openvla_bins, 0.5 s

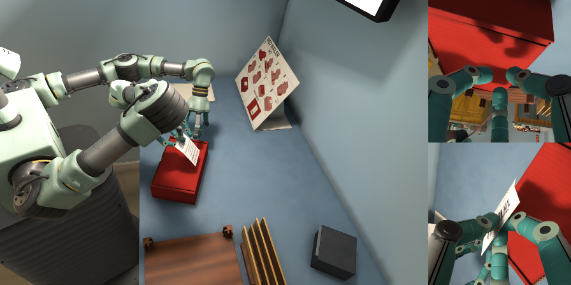R -120 -7 905, 66 59 47, -73 36 58, 0, tips 0 -8 146, 6 3 146, -6 3 145. L -75 -33 1018, -14 96 26, 78 -6 63, 17, tips 0 17 147, 14 -8 147, -15 -8 147. Base. Camera 870, 5 -67 -74

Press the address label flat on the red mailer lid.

121 147 150 128 128 128 0 128 128 128 128 128 128 128 128 128 128 131 126 128 128 128 32 128 128 128 128 128 128 128 128 128 128 128 128
